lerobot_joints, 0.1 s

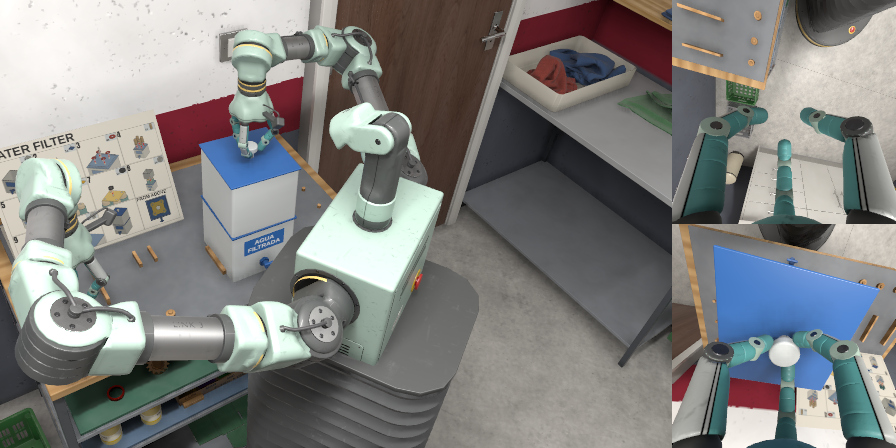R joints 112 53 -87 118 -114 127 164, 400 -250 1151, 0 0 -100, 78 62 0, 31, tips 0 -22 146, 22 7 146, -18 17 146. L joints 128 48 -113 105 -101 110 -149, 456 272 1154, 0 1 -100, -97 -25 0, 43, tips 0 30 146, 25 -15 146, -26 -14 146. Torso joints 405. Base. Camera -175 812 2065, 23 -69 -68, -91 -40 11
{"right_j1.pos": 111.9, "right_j2.pos": 52.7, "right_j3.pos": -86.8, "right_j4.pos": 117.9, "right_j5.pos": -113.6, "right_j6.pos": 127.0, "right_j7.pos": 164.2, "right_grip.pos": 22, "right_thumb_x.pos": 0.0, "right_thumb_y.pos": -22.5, "right_thumb_z.pos": 145.7, "right_index_x.pos": 21.7, "right_index_y.pos": 7.4, "right_index_z.pos": 146.4, "right_middle_x.pos": -18.4, "right_middle_y.pos": 16.7, "right_middle_z.pos": 146.3, "left_j1.pos": 127.5, "left_j2.pos": 48.4, "left_j3.pos": -113.1, "left_j4.pos": 105.0, "left_j5.pos": -101.0, "left_j6.pos": 109.6, "left_j7.pos": -149.2, "left_grip.pos": 30, "left_thumb_x.pos": 0.0, "left_thumb_y.pos": 29.7, "left_thumb_z.pos": 146.4, "left_index_x.pos": 25.5, "left_index_y.pos": -14.8, "left_index_z.pos": 146.2, "left_middle_x.pos": -25.9, "left_middle_y.pos": -14.3, "left_middle_z.pos": 146.5, "t1.pos": 404.7, "forward.pos": 0.0, "left.pos": 0.0, "turn_left.pos": 0.0}

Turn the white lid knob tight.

{"right_j1.pos": 111.9, "right_j2.pos": 52.8, "right_j3.pos": -86.7, "right_j4.pos": 117.9, "right_j5.pos": -113.6, "right_j6.pos": 127.1, "right_j7.pos": 164.6, "right_grip.pos": 24, "right_thumb_x.pos": 0.0, "right_thumb_y.pos": -25.0, "right_thumb_z.pos": 145.7, "right_index_x.pos": 23.7, "right_index_y.pos": 8.8, "right_index_z.pos": 146.3, "right_middle_x.pos": -20.9, "right_middle_y.pos": 17.7, "right_middle_z.pos": 146.3, "left_j1.pos": 127.5, "left_j2.pos": 48.3, "left_j3.pos": -113.1, "left_j4.pos": 105.0, "left_j5.pos": -101.0, "left_j6.pos": 109.6, "left_j7.pos": -149.2, "left_grip.pos": 31, "left_thumb_x.pos": 0.0, "left_thumb_y.pos": 30.2, "left_thumb_z.pos": 146.7, "left_index_x.pos": 25.1, "left_index_y.pos": -15.0, "left_index_z.pos": 146.4, "left_middle_x.pos": -26.1, "left_middle_y.pos": -14.0, "left_middle_z.pos": 146.6, "t1.pos": 404.7, "forward.pos": 0.0, "left.pos": 0.0, "turn_left.pos": 0.0}
